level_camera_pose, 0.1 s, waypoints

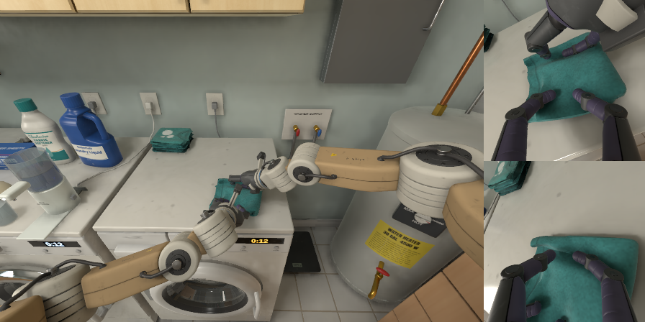R -10 459 498, -47 67 57, 86 49 12, 24, tips 0 -21 146, 0 20 146. L -29 466 411, 9 58 81, 92 26 -29, 24, tips 0 20 146, 0 -20 147. Base. Head -3 36. Camera 492, 0 58 81, 100 0 0
R497615375453567557586549512024t500500500i500500500 L493617353509558581592526471024t500500500i500500500 B500500500 E500500

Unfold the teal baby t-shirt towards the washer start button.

R497615375453567558586549513028i500504501 L493616353509558581592526471026t500502501i500499500 B499497500 E499500
